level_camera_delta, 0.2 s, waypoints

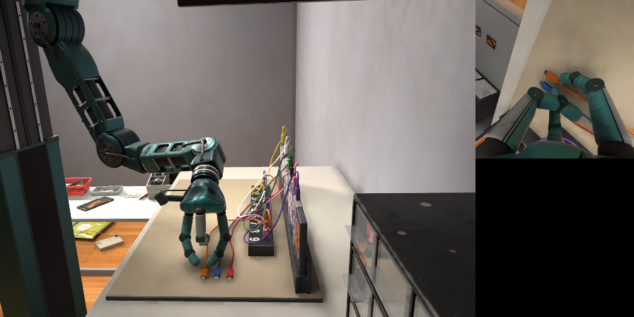R -82 398 664, -3 89 -45, 6 45 89, 26, tips 0 29 105, 15 9 153, -15 9 153. Base. Camera 436, -1 27 96, 100 3 0

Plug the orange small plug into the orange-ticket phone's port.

R500508500500500500500t500501501i500500500m500500500 B500500500
